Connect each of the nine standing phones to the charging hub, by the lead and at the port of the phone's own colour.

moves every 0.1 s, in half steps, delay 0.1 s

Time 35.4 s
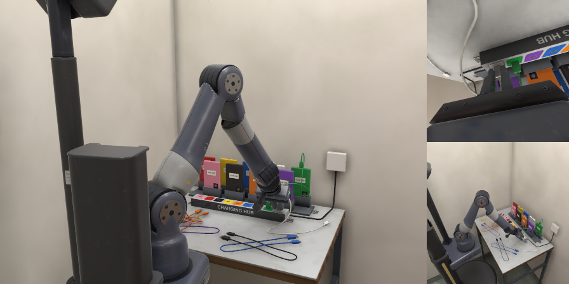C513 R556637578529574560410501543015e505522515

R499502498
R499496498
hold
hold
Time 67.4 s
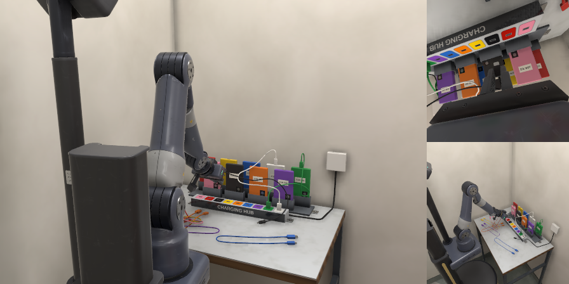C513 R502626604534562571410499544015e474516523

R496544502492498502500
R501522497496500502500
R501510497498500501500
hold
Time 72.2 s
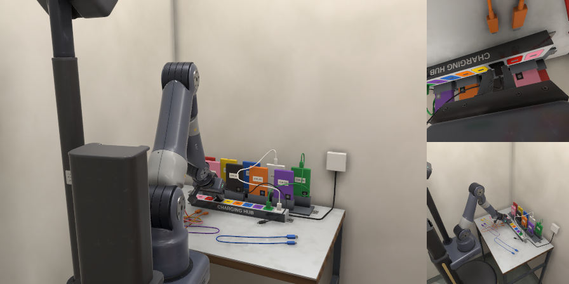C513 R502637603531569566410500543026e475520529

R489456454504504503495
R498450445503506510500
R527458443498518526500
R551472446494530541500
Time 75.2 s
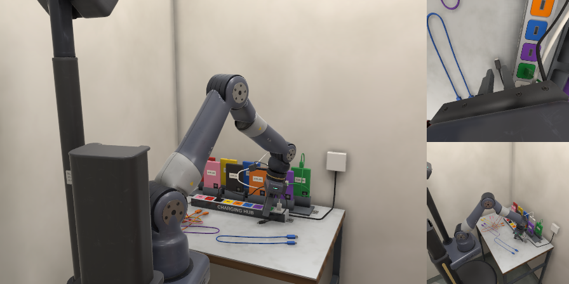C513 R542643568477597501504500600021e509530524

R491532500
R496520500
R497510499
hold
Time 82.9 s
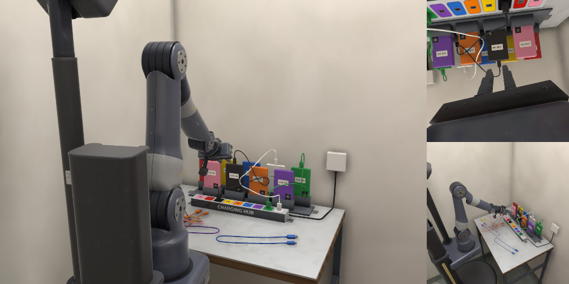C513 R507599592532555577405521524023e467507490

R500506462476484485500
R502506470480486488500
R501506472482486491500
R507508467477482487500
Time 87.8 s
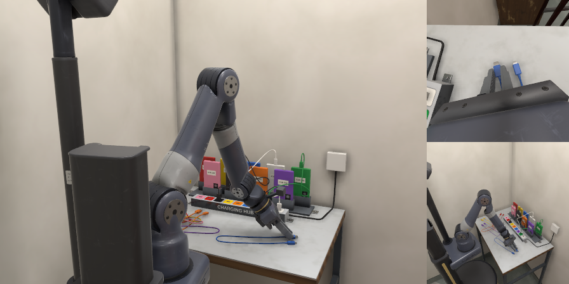C513 R561648541567574498497500400015e502525522

R500452500508502494500
R496432505521510496500
R491426514533516499500
R483438527542522507500
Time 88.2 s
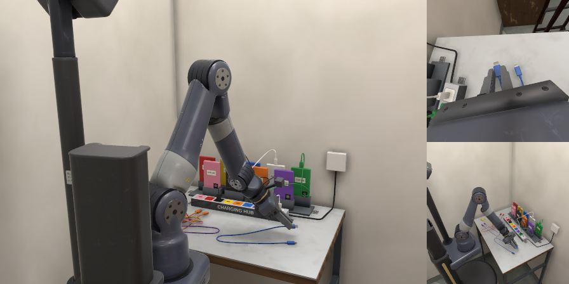C513 R560635542569572505491515402015e494517513

R476458540545524517500
R471476544543524523500
R469486545541524526500
R467490540541524526500
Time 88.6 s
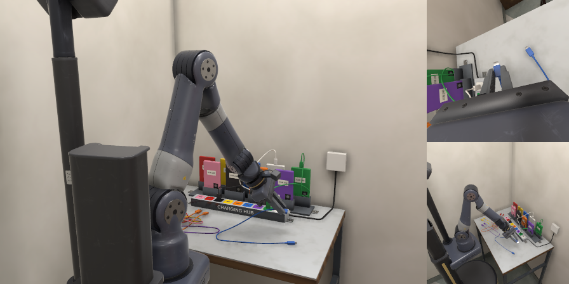C513 R553628552560579517468543415015e487512507

R465492536541526526500
R460490532540530524500
R458490528539530523500
R457492525540530524500
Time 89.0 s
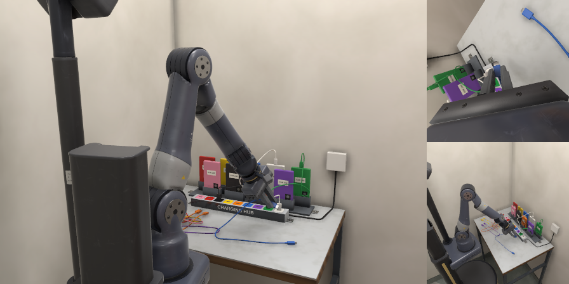C513 R545626559550581530443557440015e483511504

R455492521542530523500
R456492519540530524500
R453492518539530527500
R457492520537530528500
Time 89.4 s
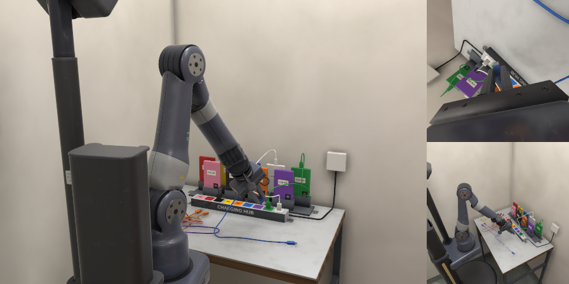C513 R535624563543579544422557474015e479509500

R458492524537528528500
R466496525530522527500
R473496526524518524500
R477496525521516523500
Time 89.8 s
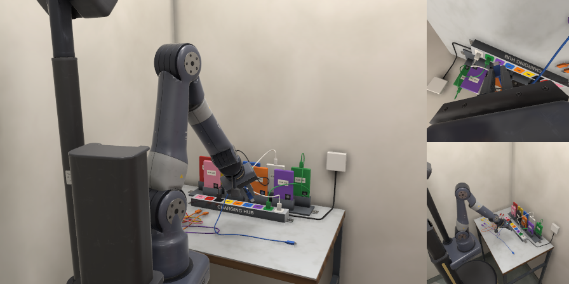C513 R528623569538575555410544502015e477509500

R485496535526518527500
R492496549532524531500
R503498562535530532500
R513500568535532529500
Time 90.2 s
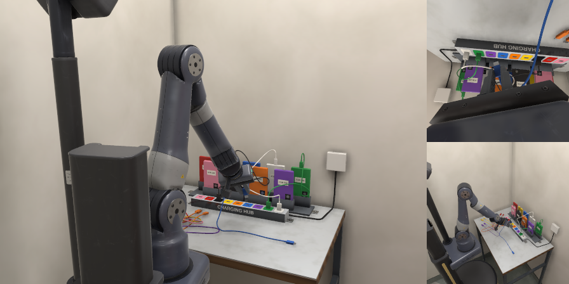C513 R526622579533569564406521526015e480510505

R517520563527528526500
R516542553517522520500
R512546532507514514500
R506536511499504507500
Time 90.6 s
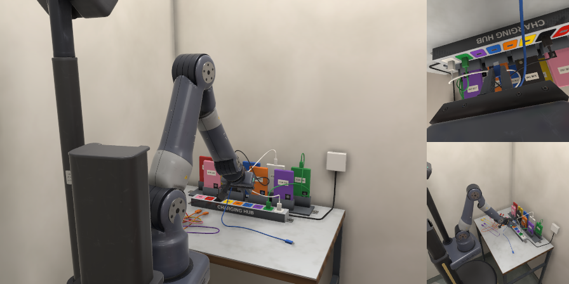C513 R529629591533565568410501543015e488517518

R499522498497500504500
R499512498
R499504498498500501500
hold
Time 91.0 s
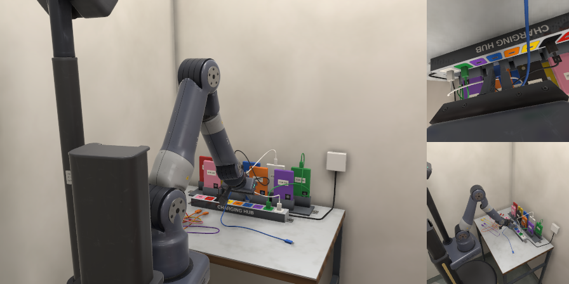C513 R529633591532567567410500543015e489518520

hold
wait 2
R499506498502500499500
R501512497503502501500
R501514497
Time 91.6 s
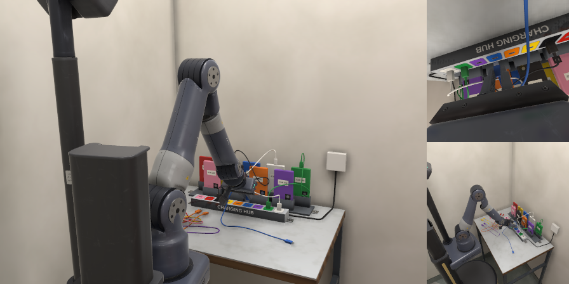C513 R529633591532566568410500543015e490519521

R500512500
R500510500
R499512498
R499518498
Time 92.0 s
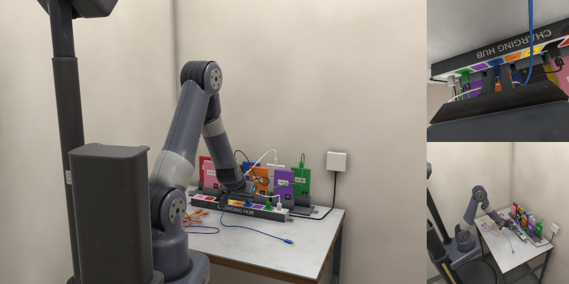C513 R529636591532566568410499544015e491520523

R499522498
R500528500
R500532500
R499526498
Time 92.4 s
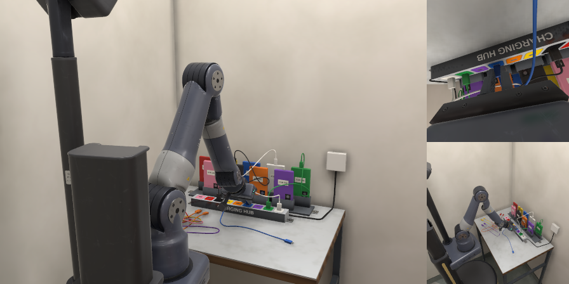C513 R529637591533564569410499544015e493522525

R499526498495500503500
R499518498
R499508498
R499502498
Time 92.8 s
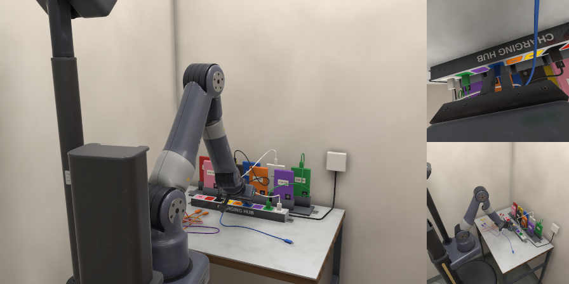C513 R529637591533564569410499544015e493522524

R499496498
R499494498
hold
hold
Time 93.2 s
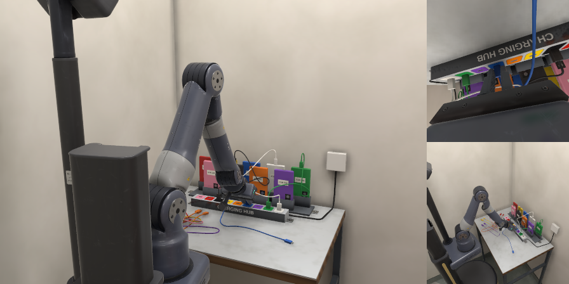C513 R529637591532566567410499544015e492521524

R499498498
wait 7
R499498498500500500510
R499498498500500500508
hold
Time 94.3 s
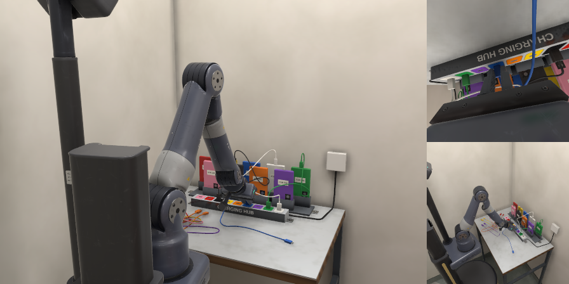C513 R529637591533566567410499544022e492521524

hold
R498498496500500500503
R494486485
R488470472500500500495
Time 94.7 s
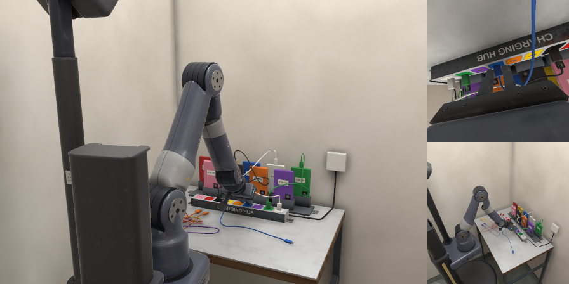C513 R529637590533566567410499544026e491520522

R483460455496496497500
R485456445490492494500
R495466442479484482500
R504480448467476472500
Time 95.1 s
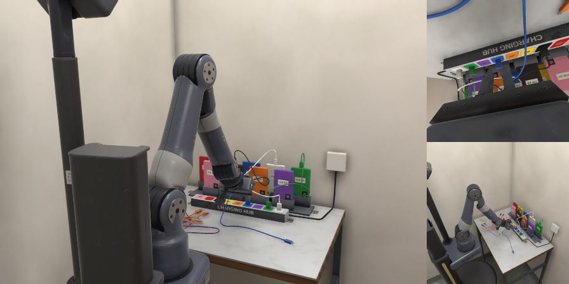C513 R526628580532568565408505540021e484513510

R510490454462474470500
R514494457460474471500
R514496459459470474500
R514496461459470478500
